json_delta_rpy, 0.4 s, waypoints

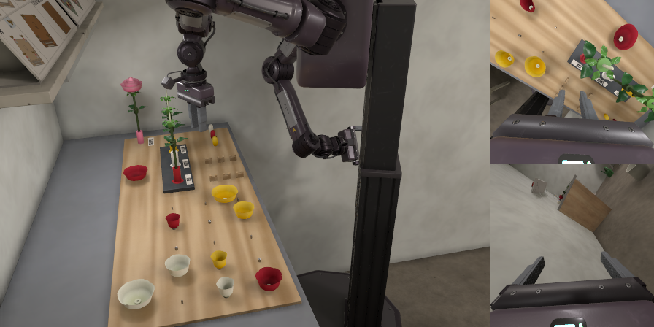R -102 -291 833, -82 -55 -18, -21 57 -79, 110. L 400 146 1069, 0 0 -100, 80 -60 0, 28. Base. Camera 13 1258 1552, 20 -86 -46, -98 -21 -4

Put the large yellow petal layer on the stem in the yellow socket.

{"right": {"position": {"x": -0.2, "y": 0.9, "z": 0.3}}, "left": {"position": {"x": -82.8, "y": 89.7, "z": -93.9}, "rotation": {"roll": -0.1, "pitch": 0.2, "yaw": 0.0}}, "base": {"forward": -0.1, "left": -0.1, "turn_left": 0.0}}
